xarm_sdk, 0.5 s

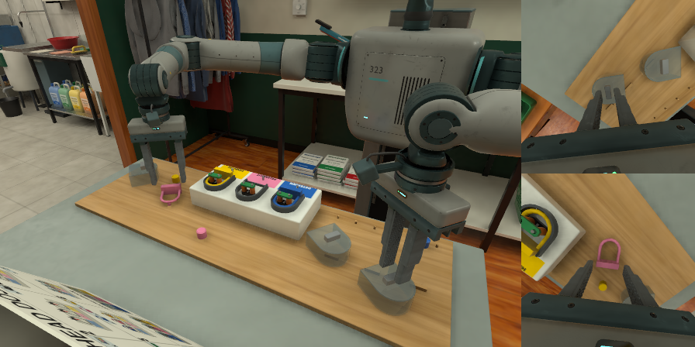R 554 -436 910, 0 0 -100, 68 -73 0, 65. L 558 146 935, 0 0 -100, -57 -82 0, 26. Camera 971 186 1327, -69 -52 -50, -59 81 -3
right.set_servo_cartesian([554.4, -436.2, 909.8, 180.0, -0.3, 43.2])
right.set_gripper_position(433)
left.set_servo_cartesian([557.9, 146.1, 934.9, 180.0, 0.0, -34.4])
left.set_gripper_position(173)

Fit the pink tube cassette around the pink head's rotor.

right.set_servo_cartesian([553.6, -434.1, 900.1, 180.0, -0.3, 43.2])
left.set_servo_cartesian([557.8, 146.2, 934.8, 180.0, 0.0, -34.4])
